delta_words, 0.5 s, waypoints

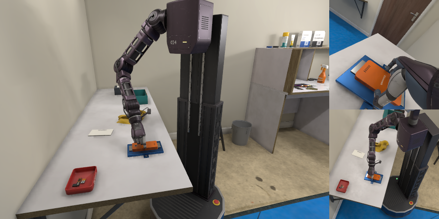R -102 469 778, 18 98 6, 20 2 -98, 36, tips 14 6 95, 13 70 94, 6 38 53, -8 36 47, -18 35 43. Base. Camera 1257, 0 34 94, 100 1 0

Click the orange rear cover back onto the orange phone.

R left 1 up 5 tipaway 0 open 10t499494507i500508508m500499508r500498506l500498505 B500500500
